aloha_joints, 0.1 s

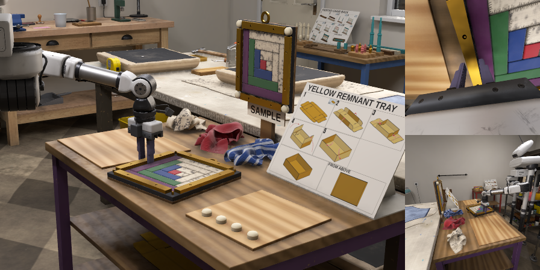R joints -92 93 101 118 93 78 123, 597 240 37, 1 0 -100, 52 -86 0, 30. Torso joints 639. Base. Camera 297 -1573 642, 25 93 -28, 97 -25 0
[-1.606, 1.630, 1.770, 2.057, 1.618, 1.357, 2.149, 0.27, 0.639, 0.000, 0.000, 0.000]

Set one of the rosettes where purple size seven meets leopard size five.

[-1.606, 1.649, 1.740, 2.067, 1.589, 1.375, 2.144, 0.27, 0.637, 0.000, 0.000, 0.000]
